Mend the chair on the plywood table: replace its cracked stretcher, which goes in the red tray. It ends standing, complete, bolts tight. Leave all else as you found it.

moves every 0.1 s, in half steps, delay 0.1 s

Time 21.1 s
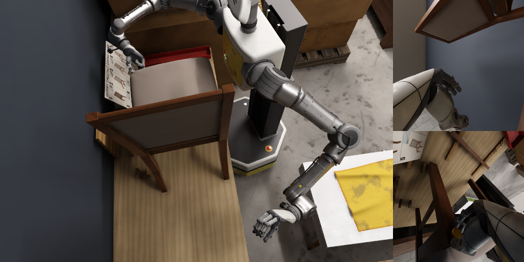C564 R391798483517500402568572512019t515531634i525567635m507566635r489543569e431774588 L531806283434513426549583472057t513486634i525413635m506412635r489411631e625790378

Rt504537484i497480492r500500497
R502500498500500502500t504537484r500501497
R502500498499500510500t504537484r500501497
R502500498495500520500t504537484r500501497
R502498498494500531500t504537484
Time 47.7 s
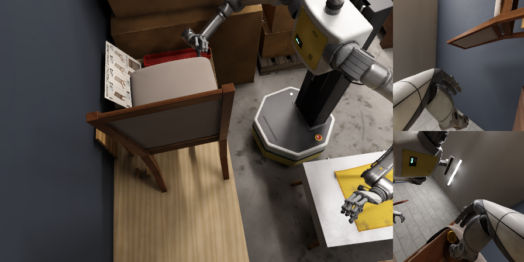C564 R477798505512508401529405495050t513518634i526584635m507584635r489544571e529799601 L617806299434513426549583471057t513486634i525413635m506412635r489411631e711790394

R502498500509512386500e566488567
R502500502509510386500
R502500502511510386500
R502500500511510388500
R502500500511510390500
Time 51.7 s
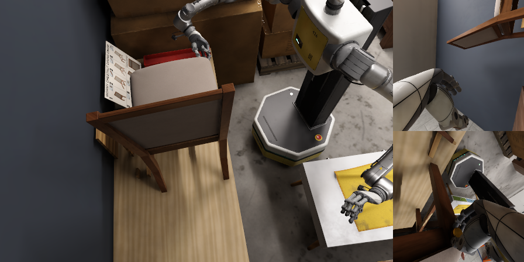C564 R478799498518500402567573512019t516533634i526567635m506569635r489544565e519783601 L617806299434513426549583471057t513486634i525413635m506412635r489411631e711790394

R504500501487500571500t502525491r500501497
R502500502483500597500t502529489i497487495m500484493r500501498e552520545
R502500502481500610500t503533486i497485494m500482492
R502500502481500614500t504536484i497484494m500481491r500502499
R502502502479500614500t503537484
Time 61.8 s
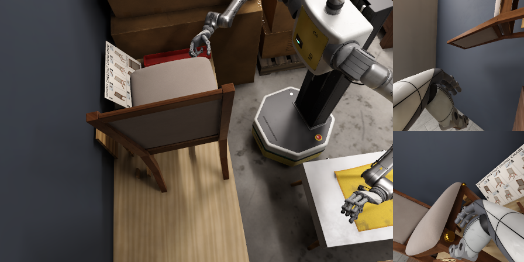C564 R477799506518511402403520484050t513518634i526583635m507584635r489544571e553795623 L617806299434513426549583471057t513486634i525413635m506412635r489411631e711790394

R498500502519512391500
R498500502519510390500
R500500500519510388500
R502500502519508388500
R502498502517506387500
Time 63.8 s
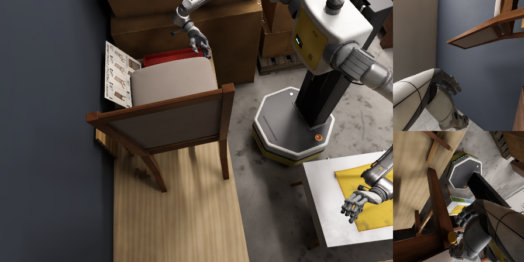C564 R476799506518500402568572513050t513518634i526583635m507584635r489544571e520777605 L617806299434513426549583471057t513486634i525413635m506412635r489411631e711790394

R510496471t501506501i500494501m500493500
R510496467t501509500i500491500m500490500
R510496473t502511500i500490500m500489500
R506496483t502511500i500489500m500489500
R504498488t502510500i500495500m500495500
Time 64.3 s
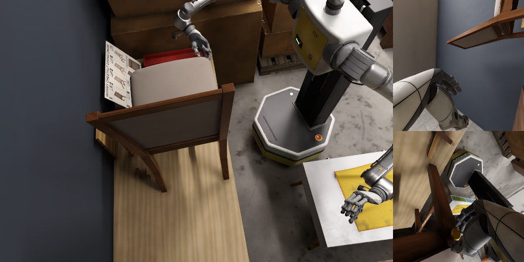C564 R478799499518500402568572513028t515528634i526573636m507572635r489544571e518778603 L617806299434513426549583471057t513486634i525413635m506412635r489411631e711790394

Rt500498500i500494500m500495500
Rt500507498i499495499m500496499
Rt502522492i498489496m500489495r500500497
Rt504536485i497484493m499484492
Rt505539483i497482493m499483491r500500497
Rt504538483i497481493m499482491r500500497
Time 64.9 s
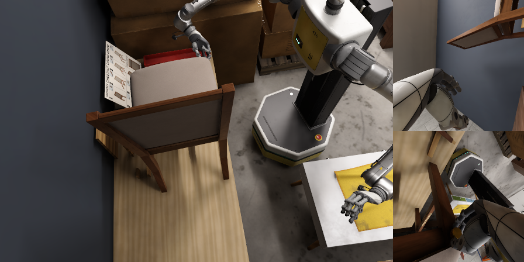C564 R478799498518500402568572513019t515532634i526567635m507567635r489544569e518779602 L617806299434513426549583471057t513486634i525413635m506412635r489411631e711790394

Rt504537484r500500497
R502498502499502504500t504537484r500500497
R502498502495502520500t504537483r500501497
R502498502492500541500t504537483r500501497
R502500502489500571500t503533486i496483494m500484493r500501497
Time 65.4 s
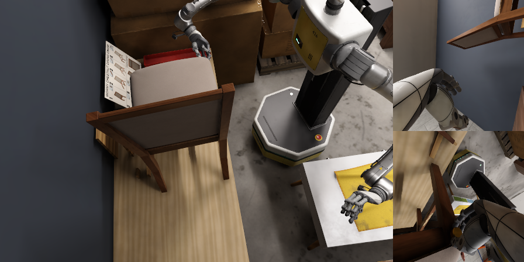C564 R478798498517500401564576511018t516532634i527567635m506567635r489544564e519779604 L617806299434513426549583471057t513486634i525413635m506412635r489411631e711790394

R502500502483500597500t503534485r500501497
R502500502481500610500t504536484i496482493m500483492e566522553
R502500502481500614500t504535485i496483493r500501499
R502500502479500614500t503534485m500484492
R502500502479500612500t503534486i496484494
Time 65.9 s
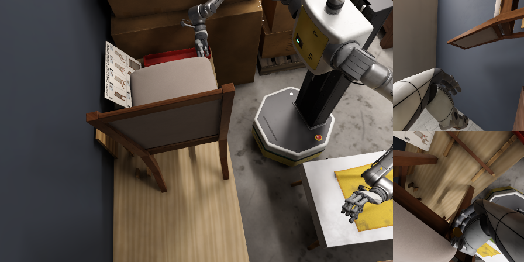C564 R478799498518501402486599498018t516532634i527566635m506567635r489546561e532782615 L617806299434513426549583471057t513486634i525413635m506412635r489411631e711790394

R502500502477502612500t503534486
R502500502477502614500t503535485i497483494
R502500502479502614500t503536484
R502500500479500614500t503535485i497482493m500483492
R500500500477500614500t503535485
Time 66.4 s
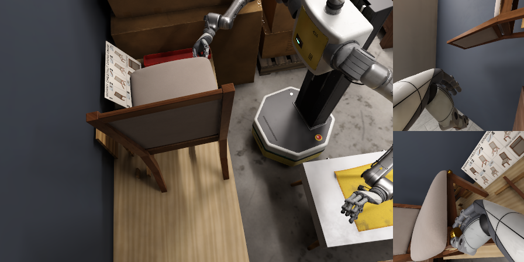C564 R478798498518501402409539484018t516532634i526567635m506567635r489546560e552801617 L617806299434513426549583471057t513486634i525413635m506412635r489411631e711790394

R498500502477502614500t503535485e466474501
R497500504479502612500t503535485
R499498504479500614500t503535486i496484494m499484493
R500498502479498614500t503534486
R502500502479498614500t503534486i497484494
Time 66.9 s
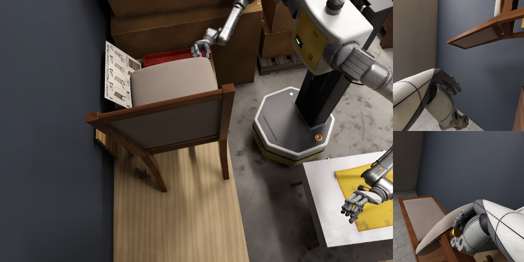C564 R478798498517501401421440486018t515532634i526566635m507567635r489546560e545800614 L617806299434513426549583471057t513486634i525413635m506412635r489411631e711791394

R502500502481498612500t503534486m499485493
R502498502481498612500t503534486i497484494
R502498502481498612500t503533487
R500498502481498614500t503532487i496485495
R500498502481498614500t503533487
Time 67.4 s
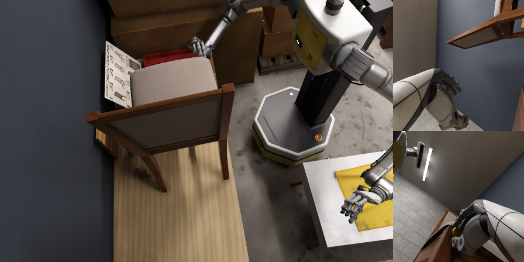C564 R478799498516500401511401501018t515532634i526566635m507567635r489546560e530805596 L617806299434513426549583471057t513486634i525413635m506412635r489411631e711790394

R500498502481498614500t503533487
R500498502481498614500t503532487
R500498502483498615500t503532487
R500498502483498613500t502532487
R502498502483498613500t502532487e479448521
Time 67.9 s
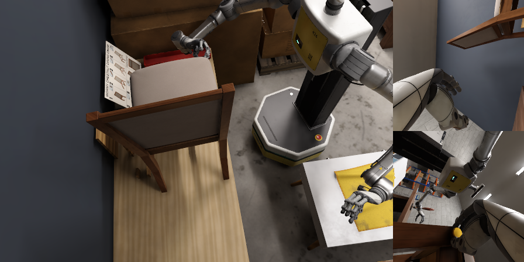C564 R478799498517499401590460515019t516532634i526567636m506567635r489546560e517798585 L617806299434513426549583471057t513486634i525413635m506412635r489411631e711790394

R502498502483500613500t502533487
R502498502483500613500t502533487i498484494
R502498502481500612500t502533487
R502498502481500612500t502533487i497484494
R502498502481500612500t502532487i496485494
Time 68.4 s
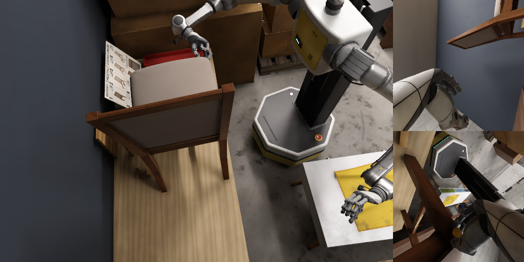C564 R478799498517500402580558514018t515532634i527566635m506567635r489546560e517788595 L617806299434513426549583471057t513486634i525413635m506412635r489411631e711790394

R502498502481500612500t502532487
R502498502481500612500t502532487
R502498502481502612500t502534486
R502498502479502612500t503535486i497484494m499484493
R502498502479500612500t503535485i497483494m499484492
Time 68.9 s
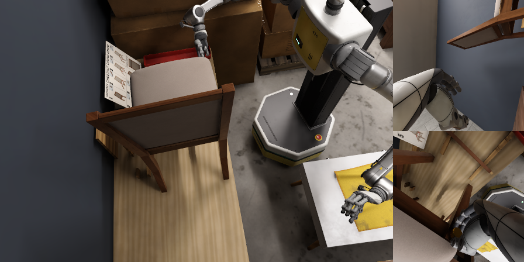C564 R478799498518500402492600499018t515532634i526566635m506567635r489546560e530789610 L617806299434513426549583471057t513486634i525413635m506412635r489411631e711790394

R502498502479500612500t503535485
R502498502479502612500t502535485
R502498502478502606500t502535486
R502500502479502600500t502534486
R502500502480502586500t502534486
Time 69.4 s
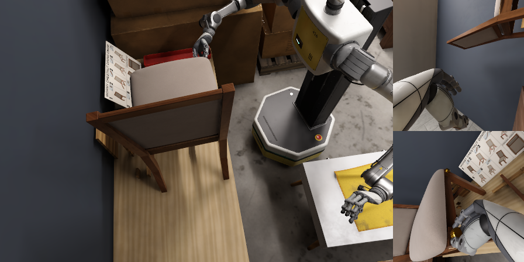C564 R478798499519501402412544484018t516532634i526567635m505567635r489546560e551811610 L617806299434513426549583471057t513486634i525413635m506412635r489411631e711790394

R502500502485502569500t502533486m501484493
R502500502488502543500t502533487i497483494
Rt501532487i497484494m500485493r500501500
R502500502496500503500t501529489i497486495m500486494
Rt501528490
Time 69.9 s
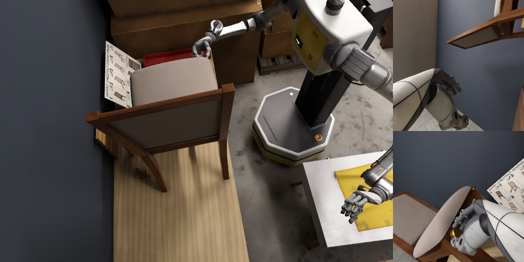C564 R478799499517501401402493483018t516532634i527566635m506567635r489546560e565832589 L617806299434513426549583471057t513486634i525413635m506412635r489411631e711790394

Rt500527490m500487494
Rt500521493i497490496m499490495
R502498502t500510497i499495498m500495498
Rt500501500i501500500m501500500
Rt500499500i500501500m501500500
Rm500501500
Rt500500499i499501500
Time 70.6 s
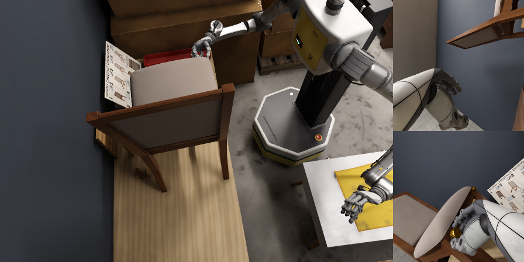C564 R478799499517500401402493483022t515530634i528568635m507569636r489547560e566832589 L617806299434513426549583471057t513486634i525413635m506412635r489411631e711791394

Rt500499500i500501500m500501500
Rt499496500i500506500m500505500r500499502
Rt499492500i499510500m500510500r500498505
Rt499491500i499511500m500511500r500499506
Rt499492500i499509500m500510500r500499506
Rm500505500r500499505
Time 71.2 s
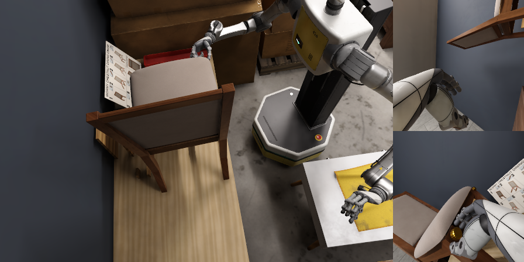C564 R478799499517500401402493483043t514521634i526580636m507580636r489545566e566832589 L617806299434513426549583471057t513486634i525413635m506412635r489411631e711791394

Rr500498504
hold
hold
R499498506r500500501
R498498512
R496498530
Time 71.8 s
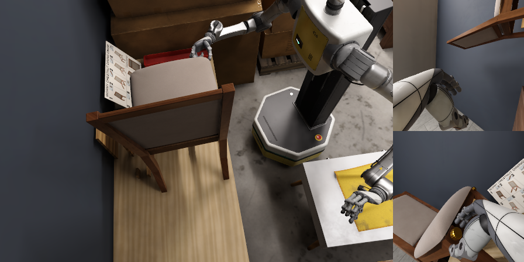C564 R478799499517500401402493483049t513518634i526583635m507584636r489543571e566832589 L617806299434513426549583471057t513486634i525413635m506412635r489411631e711791394

R494500548500500498500
R494498542507502475500
R499496520518504442500
R503496504523506416500
R504496503523508404500e410328617
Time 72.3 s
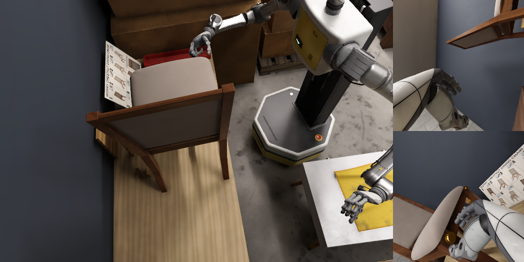C564 R477798506516502401402513484049t513518634i526583635m507584636r489543571e563822603 L617806299434513426549583471057t513486634i525413635m506412635r489411631e711791394

R500496502524510396500
R500498502523510390500
R499498504523512388500
R499498504521512388500
R502496502519510388500
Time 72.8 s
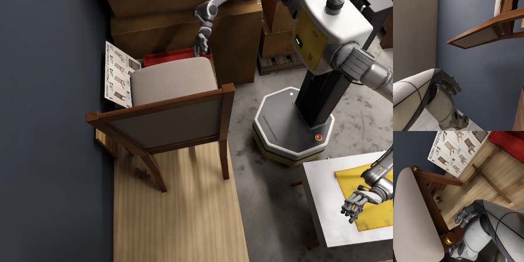C564 R477799506512508401453588501049t513518634i526583635m507584636r489543571e540786619 L617806299434513426549583471057t513486634i525413635m506412635r489411631e711791394

R502496500517510387500
R502496498517510387500
R502496498515510387500
R502496498515512387500
R502498498513512389500
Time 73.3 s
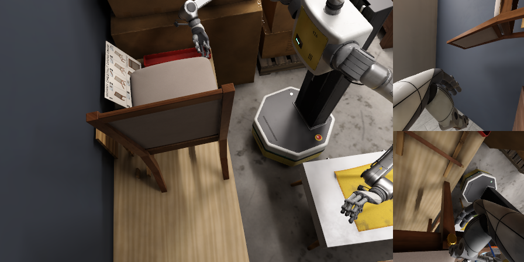C564 R476799507510512401552584515049t513518634i526583635m507584636r489543571e523779608 L617806299434513426549583471057t513486634i525413635m506412635r489411631e711790394

R504498497513514389500
R504498497511514386500
R502498498511514386500
R502500498509514386500
R502500498509516388500
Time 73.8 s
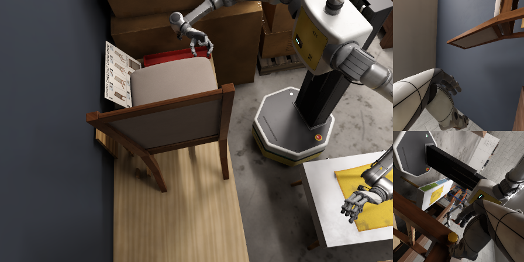C564 R477798507510515402599498510049t513518634i526583635m507584636r489543571e517786597 L617806299434513426549583471057t513486634i525413635m506412635r489411631e711790394

R502500498509518388500
R502498498509518388500
R502498500507518386500
R502498502507518386500
R502500502507518386500
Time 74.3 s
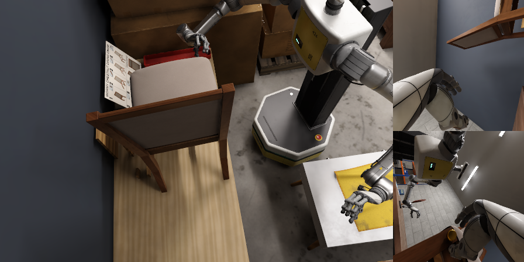C564 R477798506511516402551415492049t513518634i526583635m507584636r489543571e526797600 L617806299434513426549583471057t513486634i525413635m506412635r489411631e711790394

R502500500509518388500e568500562
R502500500509518386500
R502500500509518386500
R502500502509520386500
R502500500511518386500
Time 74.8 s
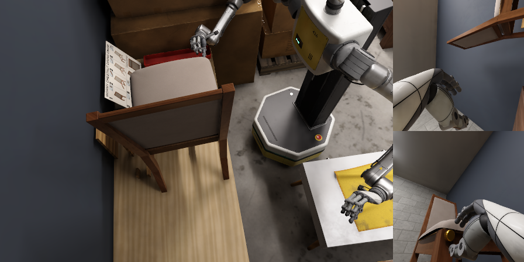C564 R476798506512514402453414482049t513518634i526583635m507584636r489543571e542796615 L617806299434513426549583471057t513486634i525413635m506412635r489411631e711790394

R504500501511516386500
R504500499511516388500
R506500501511514388500e559576480
R506500503511514386500e521548479
R502500502513514387500
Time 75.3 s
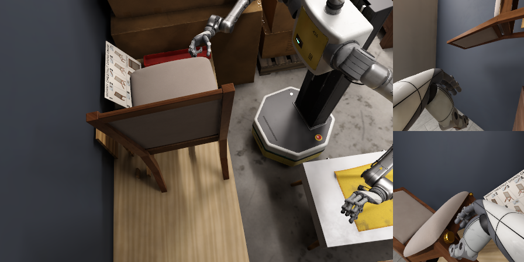C564 R477798506513511401401498487050t513518634i526583635m507584636r489543571e558801620 L617806299434513426549583471057t513486634i525413635m506412635r489411631e711790394

R498500502513512389500
R498500502513510389500
R500498502513508387500
R500500502513508387500
R500500502513506387500
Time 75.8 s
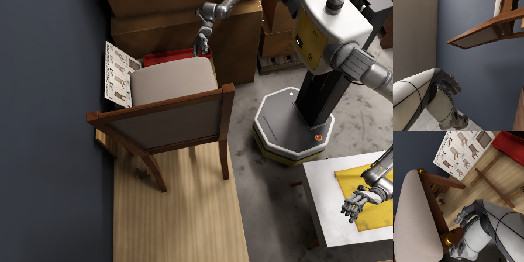C564 R477799506512508401447585500050t513518634i526583635m507584636r489543571e544790621 L617806299434513426549583471057t513486634i525413635m506412635r489411631e711791394

R500498502513504387500
R500496502511500386500
R500498500507496386500
R500498500504494396500e440510436
R500498500502494436500
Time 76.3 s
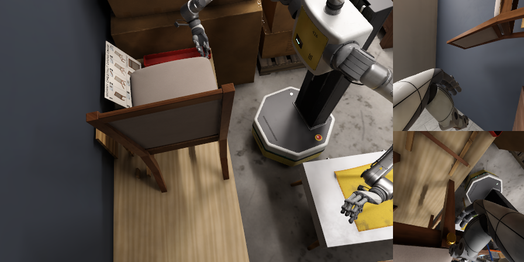C564 R477799507515504401545589510050t513518634i526583635m507584636r489543571e526780610 L617806299434513426549583471057t513486634i525413635m506412635r489411631e711791394

R500498500501496476500
hold
hold
hold
R500500498i500499500m500499500
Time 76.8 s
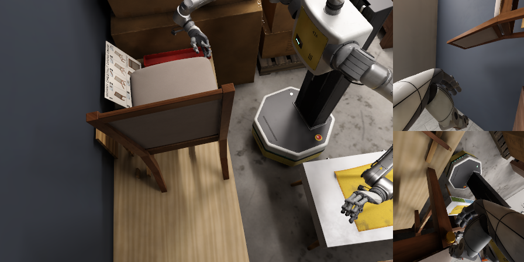C564 R477798506518500402568572513050t513518634i526583635m507584636r489543571e521781605 L617806299434513426549583471057t513486634i525413635m506412635r489411631e711790394

R502500486t501504500i500496500m500496500
R506498473t501507500i500493500m500492500
R506498469t502510500i500490500m500490500
R506500473t502511500i500489500m500489500
R505500480498502500500t502510501i500489500m500489500
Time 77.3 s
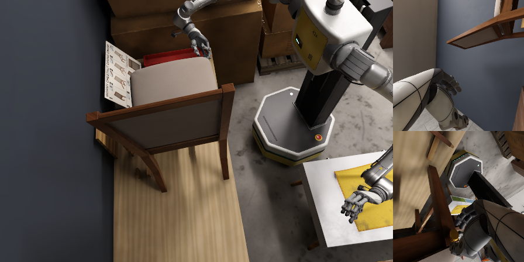C564 R477798502518500402568572513036t514524634i526576636m507576636r489543571e519782603 L617806299434513426549583471057t513486634i525413635m506412635r489411631e711790394

R504500488t501509501i500494500m500494500
Rt500499500i500499500m500498499
R502498498t501514495i498494498m499492496r500500498
Rt503527489i497487495m499486493r500500497
Rt504536484i497483493m499482491r500500497
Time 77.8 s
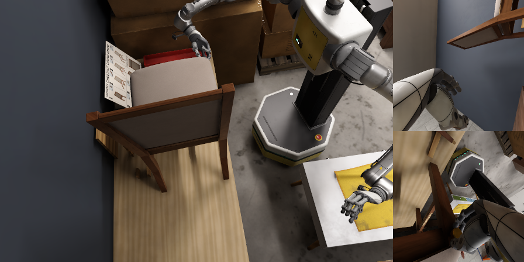C564 R478799499517499401568572511022t515531635i526568636m507569636r489543571e519783602 L617806299434513426549583471057t513486634i525413635m506412635r489411631e711790394

Rt504536484i498483493m499482491r500500497
Rt503530489i498485495m499484494r500500497
Rt502526491i498487496m500485495r500500497
Rt502526490r500500497
R502498502t502526490r500501497
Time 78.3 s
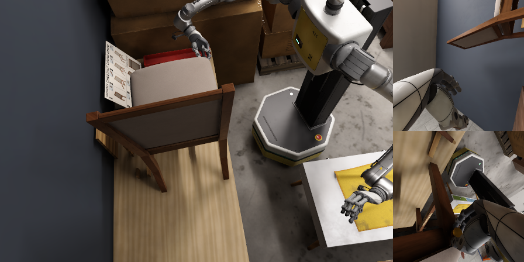C564 R478799498517499401568572512019t516532634i526567635m506568635r489543566e519783601 L617806299434513426549583471057t513486634i525413635m506412635r489411631e711790394

R501498504499500504500t502526490r500501497
R501498504497500520500t502527490r500501497
R501498504492500541500t502527490r500501498
R499500504489502571500t503530488i497485495m498483493
R501500504483502597500t503534486i497484494m498482492r500502499
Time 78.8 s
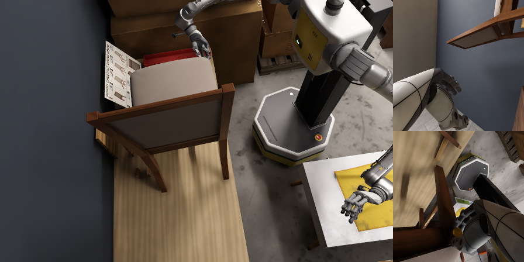C564 R478799499518500402557581510019t516532634i526567635m507568636r489545561e521783604 L617806299434513426549583471057t513486634i525413635m506412635r489411631e711790394

R501500504481502610500t504537483i497482493m499480490e568528549
R501500504481500614500t504537483i497483493m500481491
R501500504479500614500t504536484i497484494m500482491
R501500504479500614500t503536484
R501500504479502614500t503535485i497485494
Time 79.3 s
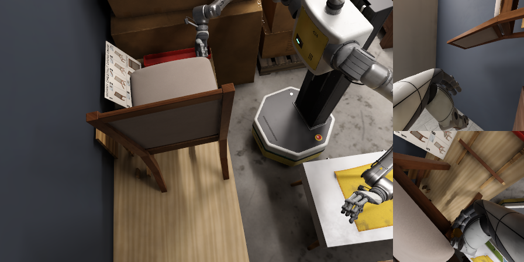C564 R478799499518500402467594494018t515532634i526565635m506567635r489547560e537790615 L617806299434513426549583471057t513486634i525413635m506412635r489411631e711790394

R502500502477502614500t503534486m499483492
R502502502477502614500t503533486i497486494
R502502502477502612500t503533487i497486495m499484493
R502502500480502602500t503532487
R498502502482502590500t503534486m500483492e447414537
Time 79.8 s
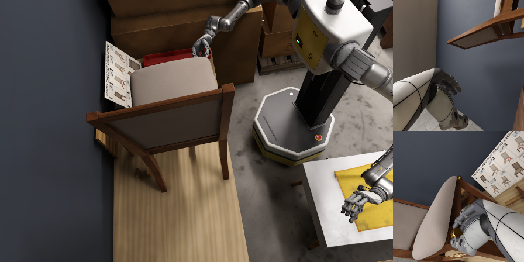C564 R478798499518500402403519482018t515532634i526566635m506567635r489547560e556808614 L617806299434513426549583471057t513486634i525413635m506412635r489411631e711790394

R495504505484504589500t503534486
R497502506483502599500t503534486m500485493
R497502504481500609500t502533487i497487495
R497502504481498612500t502533487
R497502504481498612500t502533487
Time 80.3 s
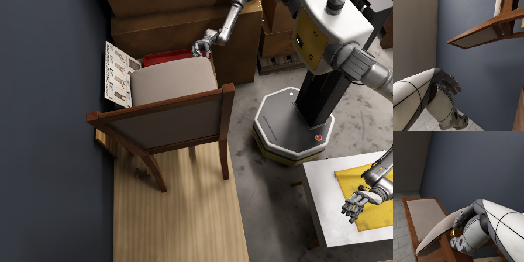C564 R478798499516500401425435488019t515531634i526565635m507567635r489547560e542797614 L617806299434513426549583471057t513486634i525413635m506412635r489411631e711790394

R497502504479498614500t502533487
R498502502479498614500t502533487
R496502501481498614500t502533487e433500425
R496500503481498614500t502533487
R496500503481498614500t502533486
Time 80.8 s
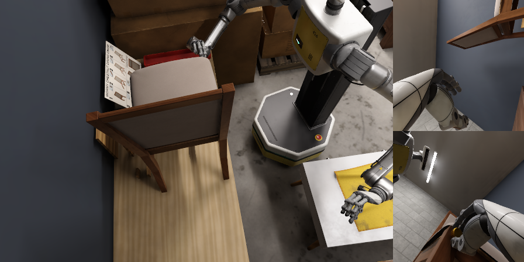C564 R478799499517500401517402503019t515532634i526566635m506567635r489547560e528803596 L617806299434513426549583471057t513486634i525413635m506412635r489411631e711790394

R496498501481500612500t502534486i497485494e445462456
R497498504483500613500t502534486m499483492
R497496504483500615500t502535485i497483494m499482492
R497496504483500615500t502536484m500481491
R497496504483500615500t502537484i498482493e484448526
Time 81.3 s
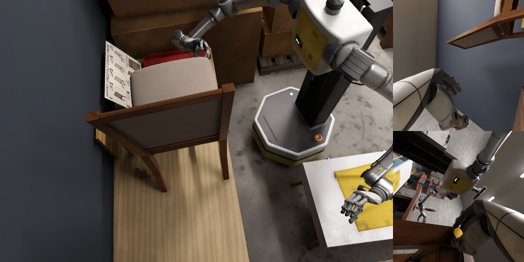C564 R478799499517499401592465516018t516532634i525566635m505568635r489547560e516794587 L617806299434513426549583471057t513486634i525413635m506412635r489411631e711790394

R499496504483500615500t502537484
R499496504481500614500t502536484i497483493
R499498504481500614500t502535485i496485494m498482491
R499498504483500615500t502534486i496486495m498483492
R499498504483502615500t502534486
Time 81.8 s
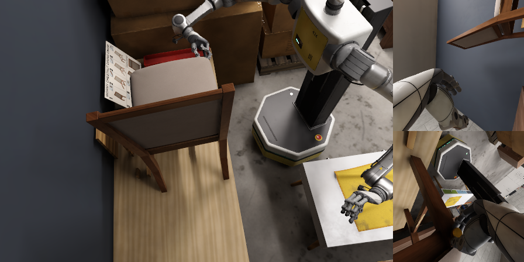C564 R478799499517499402577563513018t516532634i527565635m508568635r489547560e517784598 L617806299434513426549583471057t513486634i525413635m506412635r489411631e711790394

R499498504481502614500t502535485
R501498504481500614500t502534485
R501498504481500612500t502534485
R501500504481502612500t502534485i497485494
R502500502479502614500t502535485
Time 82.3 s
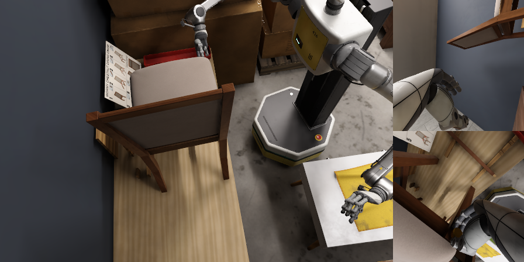C564 R478799499518500402486599497019t516532634i526566635m507568635r489547560e530785613 L617806299434513426549583471057t513486634i525413635m506412635r489411631e711790394

R502500502479502614500t502536485m499482492
R502500502479502610500t502537484i497484494
R502500502480500604500t502537484
R502502502481502598500t502536484
R500502502483504582500t502536484e589646375
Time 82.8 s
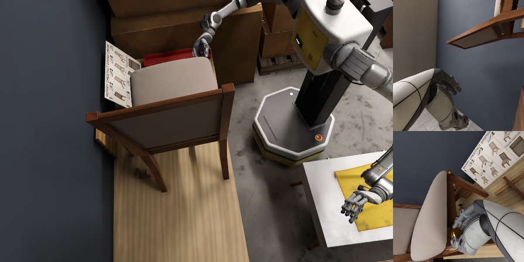C564 R478798499519501402410540483018t516532634i526566635m507568635r489547560e552809611 L617806299434513426549583471057t513486634i525413635m506412635r489411631e711790394

R499502504486502563500t502536485
R499504506491500535500t501535485i497485494
R499504508494500513500t501535485
R499502510t501535485
R499502510t501535485
